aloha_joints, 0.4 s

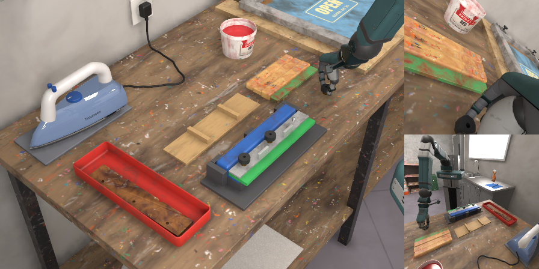R joints -5 63 91 -11 0, 680 69 24, 0 0 -100, 100 8 0, 12, tips 15 28 124, 15 66 125, 6 43 74. Torso joints 778. Base. Camera -442 640 955, 72 -14 -67, -20 -98 -1
[-0.086, 1.098, 1.582, -0.183, 0.004, 0.12, 0.015, 0.028, 0.124, 0.015, 0.066, 0.125, 0.006, 0.043, 0.074, 0.778, 0.000, 0.000, 0.000]

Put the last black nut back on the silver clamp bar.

[-0.086, 1.065, 1.602, -0.171, 0.004, 0.00, 0.016, 0.039, 0.121, 0.017, 0.055, 0.122, 0.006, 0.043, 0.069, 0.778, 0.000, 0.000, 0.000]
